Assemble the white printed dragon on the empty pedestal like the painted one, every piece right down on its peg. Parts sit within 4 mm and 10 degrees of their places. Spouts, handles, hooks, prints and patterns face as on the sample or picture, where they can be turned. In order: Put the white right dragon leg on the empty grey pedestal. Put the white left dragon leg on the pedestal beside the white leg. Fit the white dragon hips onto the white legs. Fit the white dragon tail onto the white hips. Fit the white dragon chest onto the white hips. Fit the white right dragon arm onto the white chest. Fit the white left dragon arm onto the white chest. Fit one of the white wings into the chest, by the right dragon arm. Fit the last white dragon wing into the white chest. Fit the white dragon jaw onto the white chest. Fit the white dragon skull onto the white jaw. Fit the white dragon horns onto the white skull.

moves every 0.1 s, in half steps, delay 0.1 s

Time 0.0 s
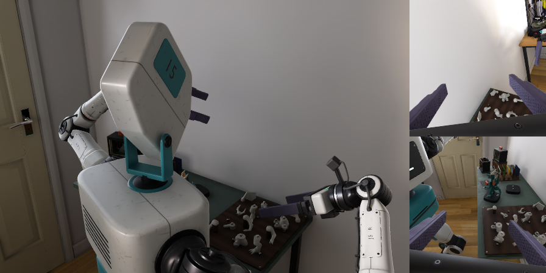C521 R546632466429548552566518573128e572638369 L500581531591538514504526404128e384604541

hold
R497484478
R495458445
R493442425
R493440421
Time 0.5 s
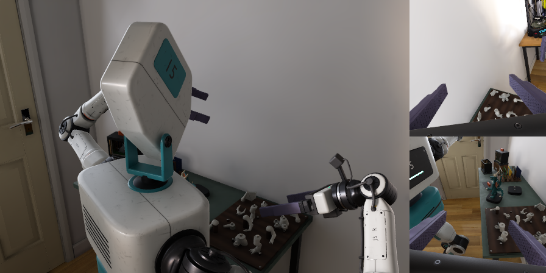C521 R545626458429548552566518573128e572636365 L500581531591538514504526404128e384604541

R493442421
R493442421
R493456442
R496480475
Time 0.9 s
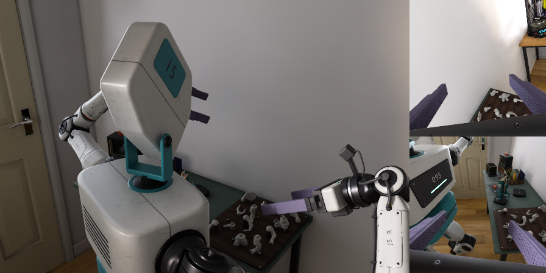C521 R544613441430548553566518573128e570630353 L500581531591538514504526404128e384604541

hold
hold
hold
hold
hold
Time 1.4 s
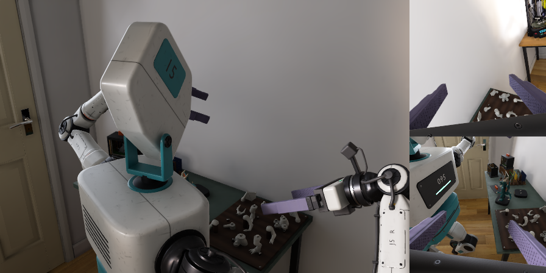C521 R543612439429548552566518573128e569629351 L500581531591538514504526404128e384604541

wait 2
L499516508495504496460
L505534517488508491460
L531554531478518485460
L558568538469526480500
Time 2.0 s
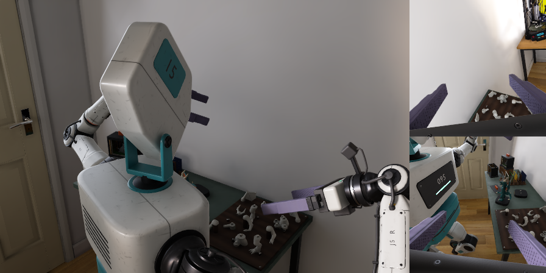C521 R543612439429548552566518573128e569629352 L500585533593536510502522402128e388614544

L574574537464528481460
L578568531466526483460
L577552522469522491477
L574538512472516500500e549506518
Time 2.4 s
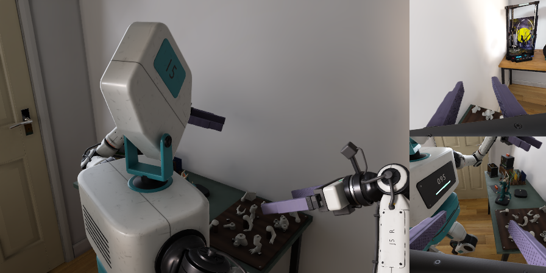C521 R543612439429548552566518573128e569629352 L515600540596522482482497402049e398639546

L570522502474508512500e558482528
L564510489478500524500e569468532
L554504479483488536500e576454532
L548506475489480543500e588448528
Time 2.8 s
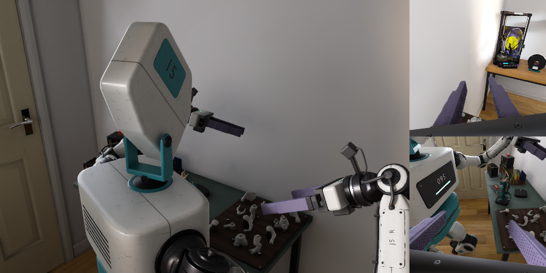C521 R543612439429548552566518573128e569629352 L531607540592525470476476406046e412637551

L541516475494472547500
L535528474498466546500
L530548477506460543500
L526568486512458538500
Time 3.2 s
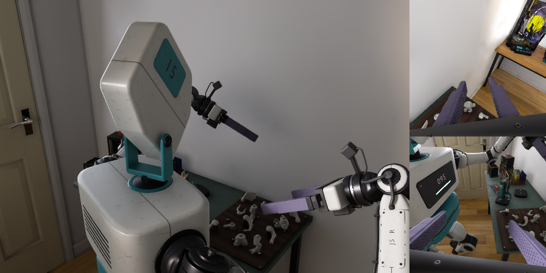C521 R543612439429548552566518573128e570629352 L541611534583554485504467406046e432626556

L522590499517458534500
L516610514521460529500
L510628536523466519500
L502638552523474513500
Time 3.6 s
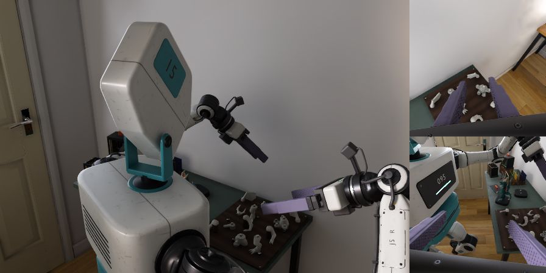C521 R543612439429548552566518573128e570629352 L546630533565574517540485410046e448622554

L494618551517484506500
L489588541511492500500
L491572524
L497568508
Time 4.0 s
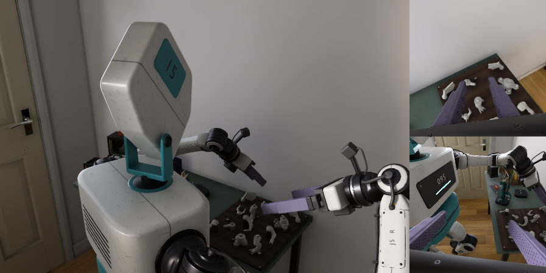C521 R543612439429548552566518573128e569629352 L546656544558573536553500415046e444631554

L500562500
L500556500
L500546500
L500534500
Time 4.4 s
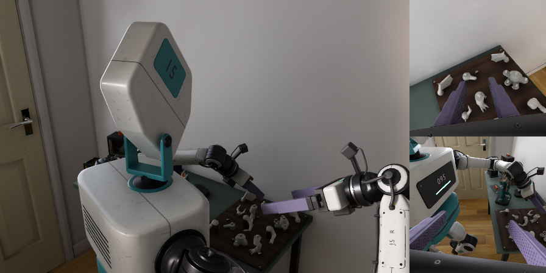C521 R543612439429548552566518573128e569629352 L545670545558573536553500415046e440637553

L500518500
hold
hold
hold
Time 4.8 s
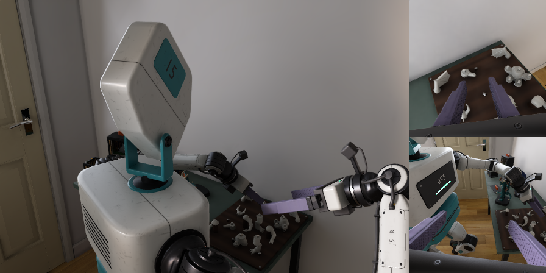C521 R543612439429548552566518573128e569629352 L545675545558573536553500415046e439639552

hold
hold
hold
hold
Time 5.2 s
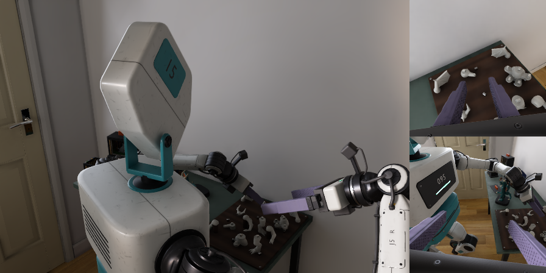C521 R543612439429548552566518573128e569629352 L545675545558573536553500415046e439639552

hold
L496486499500498500500
L491472495500494500500
L480466491499484502500
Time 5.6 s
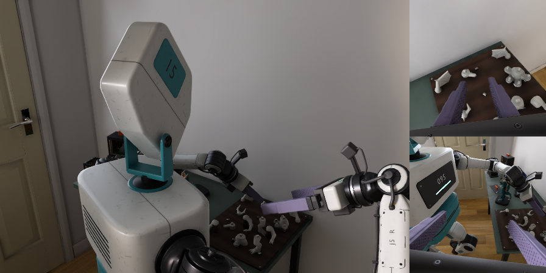C521 R543612439429548552566518573128e569629352 L545673545558573537554500416046e440639552

L471468487499476502500
L464472483499470502500e533488497
L458480480499466504500e540488495
L457484478499466504500e540486495
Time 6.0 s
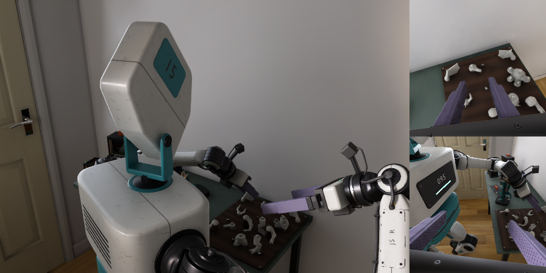C521 R543612439429548552566518573128e569629352 L538666541549574546569500428046e445637552

L459488479497466503500e540478495
L463492480497464501500e543472494
L467496479497464503500e542458496
L472498477497466503500e544428495
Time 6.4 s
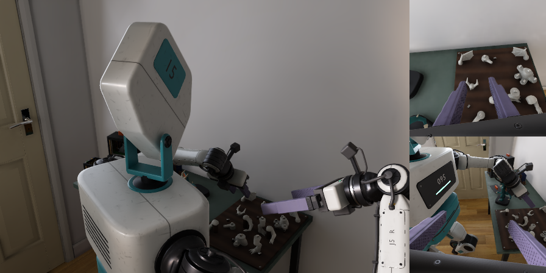C521 R543612439429548552566518573128e570629352 L529664537534576556586499449046e453632551

L478498477497464503500e545414493
L489500479495464502500e549426484
Re499494497 L502500477495464502500e552440474
L530502475493466502500e565450462
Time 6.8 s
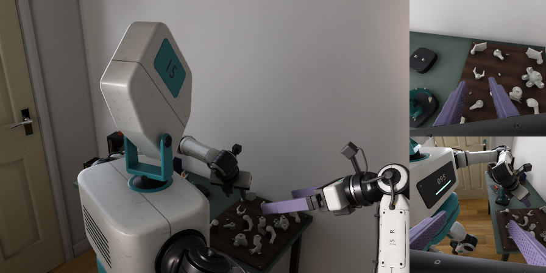C521 R543612439429548552566518573128e569629352 L525663532516578561597500474046e464616549

L558504474493470502500e571454451
L581510476493478502500e573454441
L588520481494486500500e565460439
L572536488494492498500e548472449
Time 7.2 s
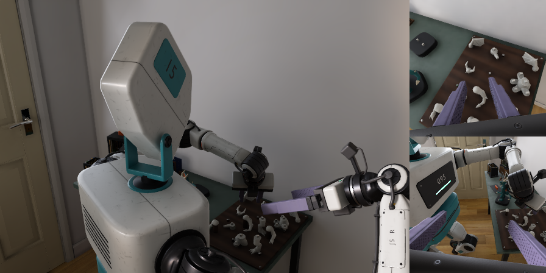C521 R543612439429548552566518573128e569629351 L539665527502580559600501495046e479606537

L549546494e531498469
L526540499e516512487
L509532499498502499500e505514498
hold
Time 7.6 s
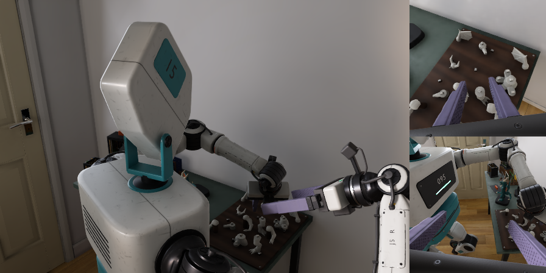C521 R543612439429548552566518573128e569629351 L548674525501581558600501498046e487604529

L500504500
hold
hold
L500512500499500497500
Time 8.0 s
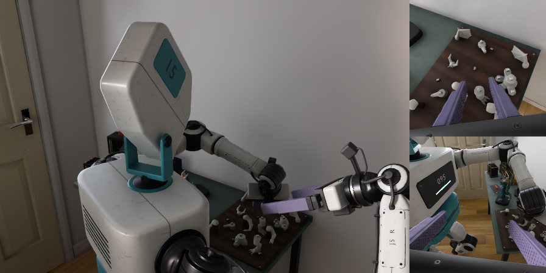C521 R543612439429548552566518573128e569629351 L548675525501582558600501497046e487604529

L499524502
L499530502
L500528500
L500522500
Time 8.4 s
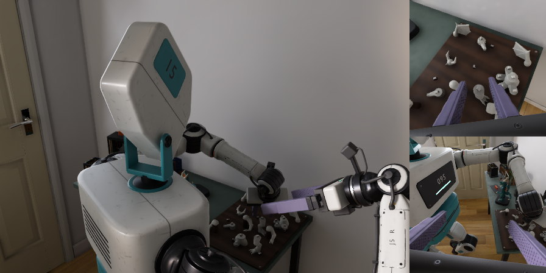C521 R543612439429548552566518573128e569629351 L548680526502582557600500497046e487607530

L500516500
hold
L500502500
hold
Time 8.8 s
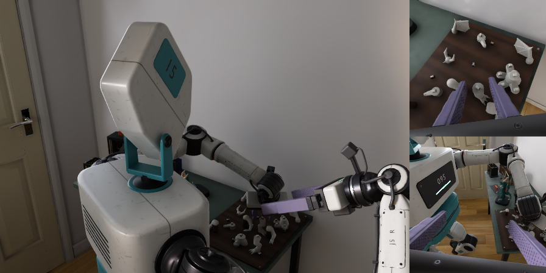C521 R543612439429548552566518573128e569629351 L548683526502582557600499497046e488609530

L500500500
L500500500500500500460
L500500500500500500460
L500500500500500500460
L500500500500500500467
hold
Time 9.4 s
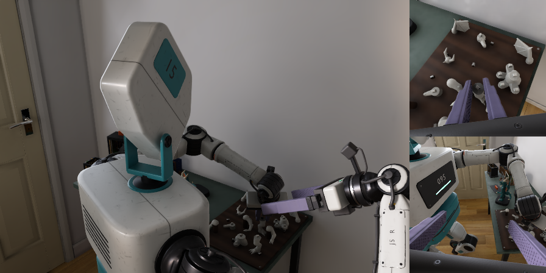C521 R543612439429548552566518573128e569629351 L548683526502582557600499497022e488609530

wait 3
L500498500
L500492500
L500484500
L500476500
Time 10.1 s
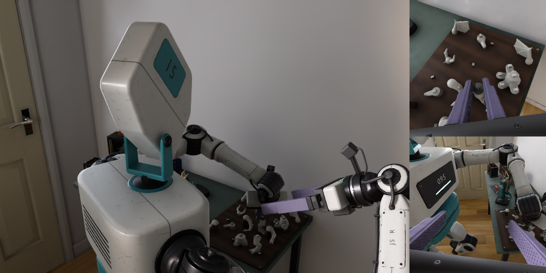C521 R543612439429548552566518573128e569629351 L548682526502582557600499497022e487608530

L500472500
L500474500
L500480500
L500490500
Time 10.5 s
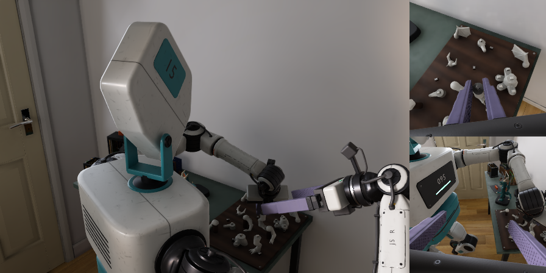C521 R543612439429548552566518573128e569629351 L548676526502582557600499497022e487605530

hold
L500500500
hold
L500498500
L500486500
L497468503500502500500
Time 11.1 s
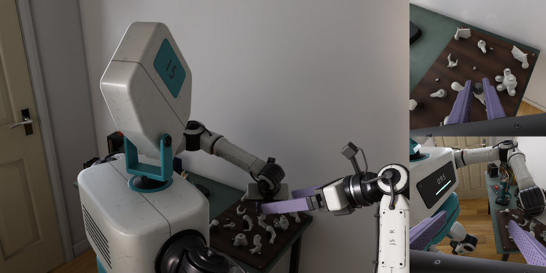C521 R543612439429548552566518573128e569629351 L548675525502582557600500497022e487605530

L490448509500506500500
L482436519500512500500
L471444534500522500500
L458460544500532500500
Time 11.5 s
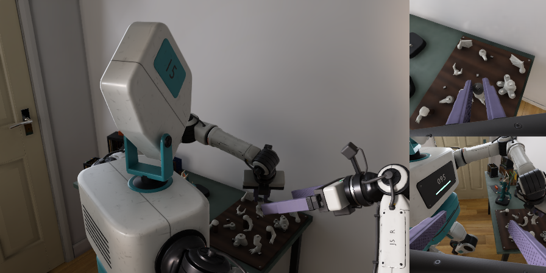C521 R543612439429548552566518573128e569629351 L545663529507582557599499490022e482599533

L452478551499534502500
L454492551499534502500
L454502551500536500500
L452502551500536500500e389508542
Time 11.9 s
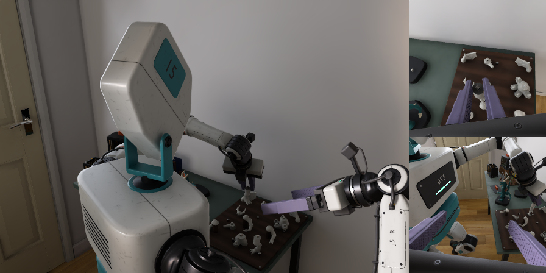C521 R543612439429547552566518573128e569629351 L535659540522582553593499463022e462596546

L452500551499534502500e388508532
L452500549499534502500
L454500551500534500500
L452500551500534500500
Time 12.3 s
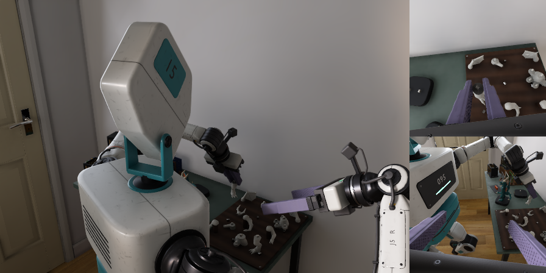C521 R543612439429547552566518573128e569629351 L524659551535582545580499440022e437599554

L452500551500536500500
L454500551500536500500
L454500551500536500500
L452500551502536501500
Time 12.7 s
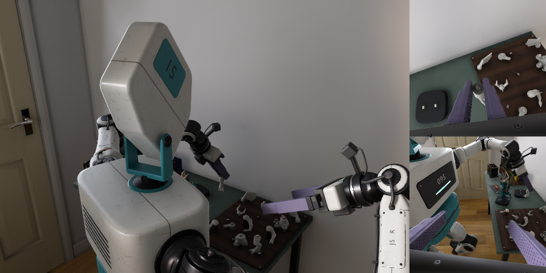C521 R543612439429547552566518573128e569629351 L515659561545582535563499422022e412606554

L452502551502536501500
L454502551500536500500
L454504551500536500500
L452508551502536501500
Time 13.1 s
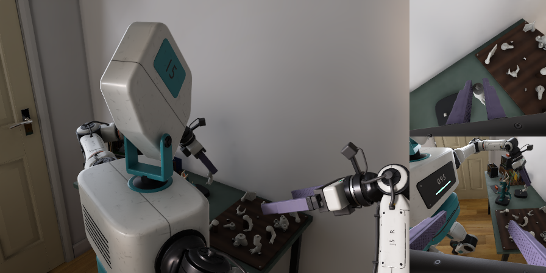C521 R543612439429548552566518573128e569629351 L504659574554582520537498407022e395613549

L452514551502536501500
L454520551502536501500
L454528551502536501500
L452538549502534501500
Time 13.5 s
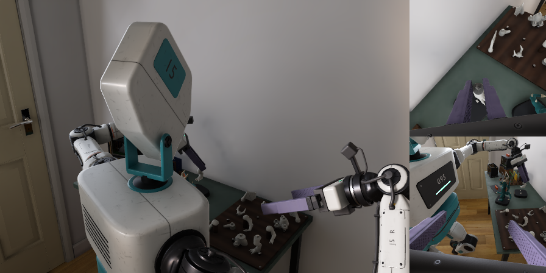C521 R543612439429548552566518573128e569629351 L493663586558582505510499401022e389615546

L463548538502528501500
L476554525501520503500
L489544513501510503500
L497530503
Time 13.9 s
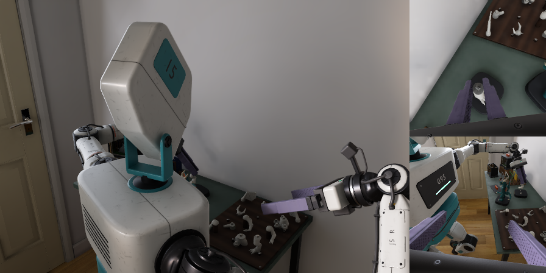C521 R543612439429548552566518573128e569629351 L486673593557582494491499400022e391616547

L500516500
L500506500
hold
hold
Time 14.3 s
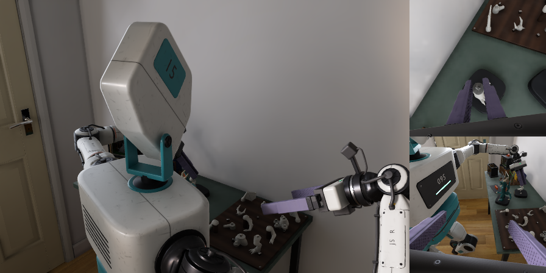C521 R543612439429548552566518573128e569629351 L486676593557582494491499400022e392616547

L500500500
L498502499499502497500
L498506499
L498508499
L501508498
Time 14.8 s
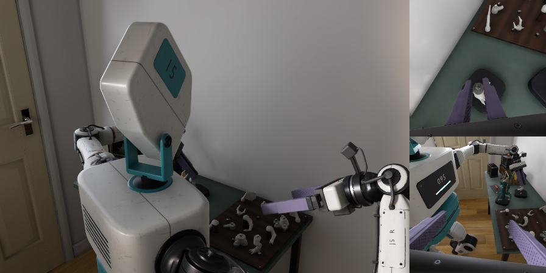C521 R543612439429548552566518573128e569629351 L486677593558582493490499400022e392616547

L501510498
L500512500
L498516499
L498520499
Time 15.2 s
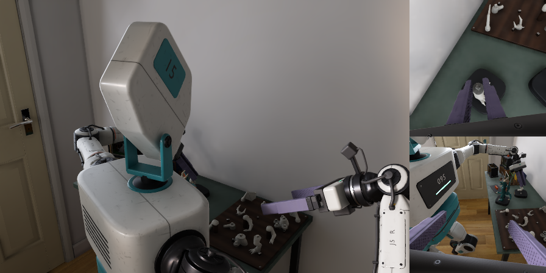C521 R543612439429548552566518573128e569629351 L486678593558581494490499400022e392616547

L498522499
L497526501
L496528501
L496528501
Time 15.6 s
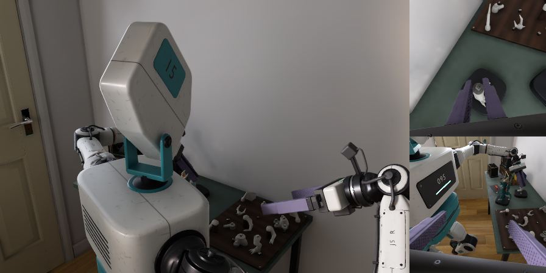C521 R543612439429548552566518573128e569629351 L486680593559581494490499400022e392616547

L497502501
L497502501499500504500
hold
hold
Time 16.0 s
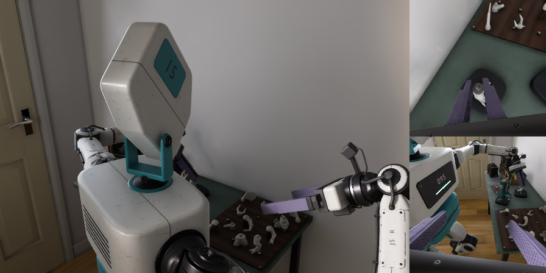C521 R543612439429548552566518573128e569629351 L486680593558581493490499400022e392616547

hold
hold
L496502499501500503526
hold
hold
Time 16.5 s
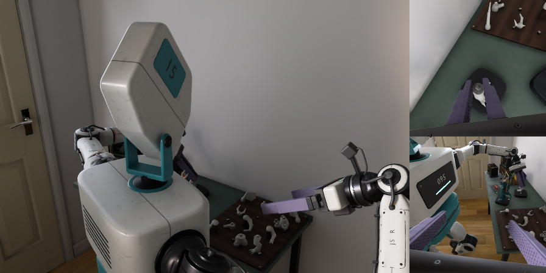C521 R543612439429548552566518573128e569629351 L486680593557582494490499400022e392616547

hold
hold
hold
L502492501
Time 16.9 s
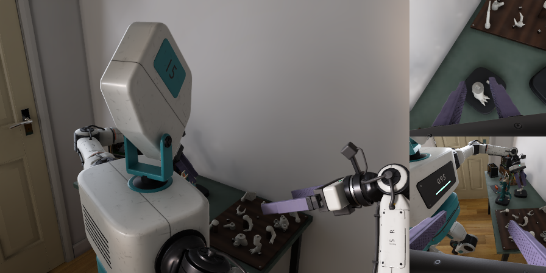C521 R543612439429548552566518573128e569629351 L485680593557582494491499400048e392616547

L502478501
L505458493500502500500
L509442482500506500500
L523438461500514500500
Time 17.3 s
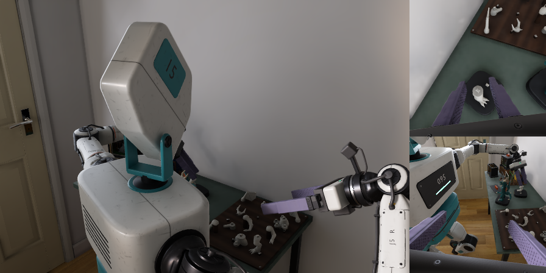C521 R543612439429548552566518573128e569629351 L486673592557582493489499401048e392616547

L537444435500522500500
L547456419500528500500
L551468412499530502500
L554478409497532501500
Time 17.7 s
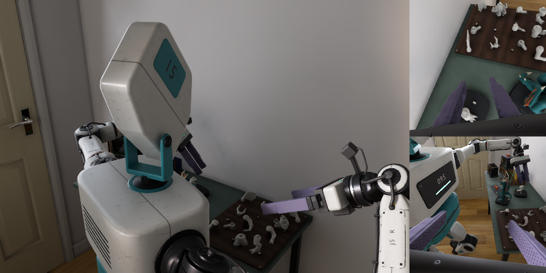C521 R543612439429548552566518573128e569629351 L494662577555582484472500404048e393615548

L553484407498532499500
L554490405498532499500e538484514
L553496407500532500500
L555498407500532500500
